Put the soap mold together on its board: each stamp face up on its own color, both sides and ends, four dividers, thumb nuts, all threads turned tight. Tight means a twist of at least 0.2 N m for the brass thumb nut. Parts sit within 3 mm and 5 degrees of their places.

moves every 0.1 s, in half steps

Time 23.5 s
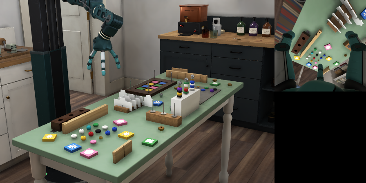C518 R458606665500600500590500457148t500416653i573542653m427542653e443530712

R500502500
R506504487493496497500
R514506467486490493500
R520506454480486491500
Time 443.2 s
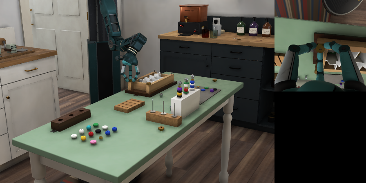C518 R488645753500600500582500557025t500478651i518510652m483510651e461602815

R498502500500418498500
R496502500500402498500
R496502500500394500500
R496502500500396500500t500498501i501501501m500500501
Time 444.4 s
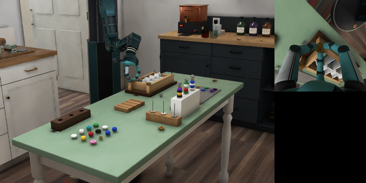C518 R488645753501600500549500587021t500481651i516509651m484509651e456604820

R496502498500592500500t500502499i497498498m503498498
R496502498500566502500t500499500i501500500m499500500
R496502500502512500500
R496502500502458500500t500499500i501500500m499500500
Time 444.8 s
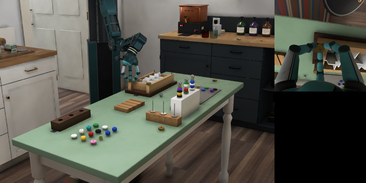C518 R488645753500600499582500557024t500479651i518510652m483510651e460602815

R496502500502420500500
R496502500500400498500
R496502500500394498500
R498502498500396500500t500497501i499500501m498501501
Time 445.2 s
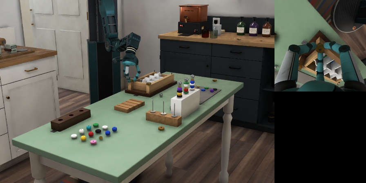C518 R488645753500600500527500596026t500479651i518510652m482510652e454605822

R498502498500410500500t500500501i499499500m501499500
R496502498498434498500t500505499i492496497m508496497
R496502498498488498500t500511495i486492492m514492493
R496502498500542498500t500511495i485491492m514492493
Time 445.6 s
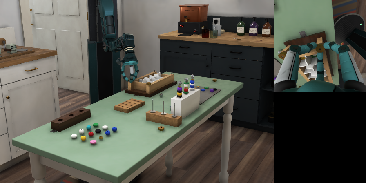C518 R488645753500600499480501598023t500479652i517510652m484509651e450606826

R498502498502578500500t500506497i491495496m508495496
R498502498502598500500
R498502498500606500500i491495496m509495496
R498500498500606502500t500505498i492496496m507496496
